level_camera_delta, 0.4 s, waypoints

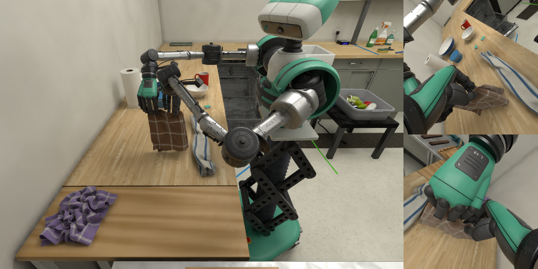R -199 432 789, 1 100 1, 0 1 -100, 0, tips 16 36 124, 26 48 125, 4 48 125, -13 47 122, -28 49 109. L -113 431 786, -9 100 1, -1 0 -100, 0, tips 15 -35 125, 23 -50 126, 5 -49 127, -13 -48 123, -27 -49 109. Base. Camera 1557, -1 57 82, 100 1 0

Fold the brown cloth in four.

R499500538500500500500t501524491i493487495m501494498r500501500l500501500 L500499537500500500500t503472489i497512494m500510495r500501499l500500500 B500500500
